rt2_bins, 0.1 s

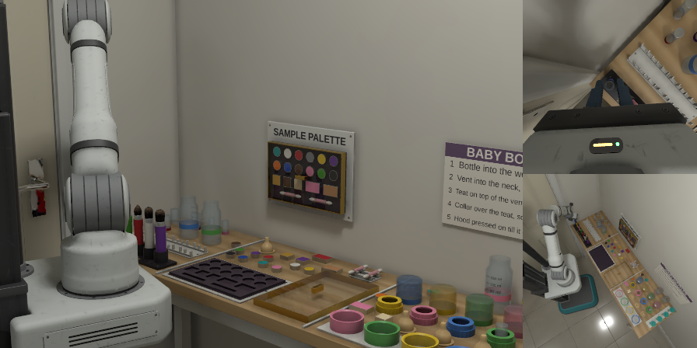R 236 558 125, 15 35 -93, 92 -40 0, 25. Base. Camera -371 -1378 613, 48 85 -21, 87 -50 0

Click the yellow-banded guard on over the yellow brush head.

0 128 128 136 128 128 128 196 128 128 128
